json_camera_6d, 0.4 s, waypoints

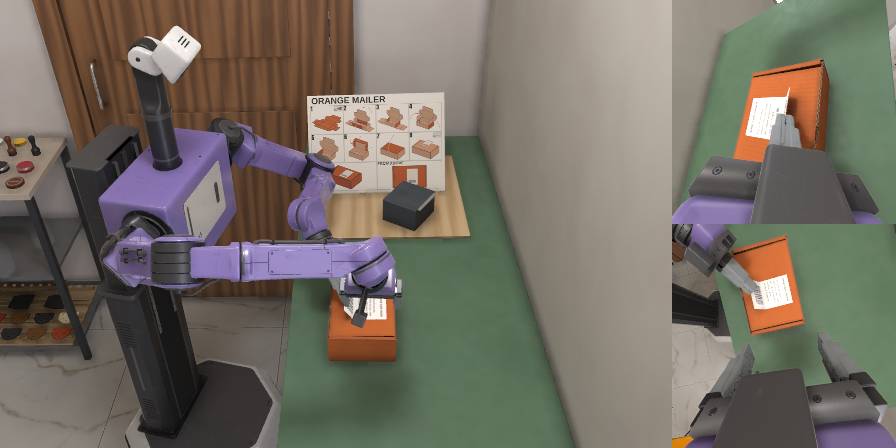R 74 156 1385, 7 44 89, 100 3 -9, 92. L 21 164 1592, 44 89 -13, -79 46 40, 0. Base. Camera 2000, -3 -80 -60
{"right": {"position": [0.074, 0.156, 1.385], "rotation": [0.066, -0.897, 0.436, 0.995, 0.028, -0.093], "gripper": 0.092}, "left": {"position": [0.021, 0.164, 1.592], "rotation": [-0.420, 0.072, -0.905, -0.793, 0.456, 0.404], "gripper": 0.000}, "base": [0.000, 0.000, 0.000]}

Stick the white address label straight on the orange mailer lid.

{"right": {"position": [0.073, 0.156, 1.385], "rotation": [0.069, -0.897, 0.437, 0.996, 0.034, -0.088], "gripper": 0.092}, "left": {"position": [0.039, 0.176, 1.593], "rotation": [-0.246, 0.307, -0.920, -0.907, 0.262, 0.330], "gripper": 0.000}, "base": [0.000, 0.000, 0.001]}
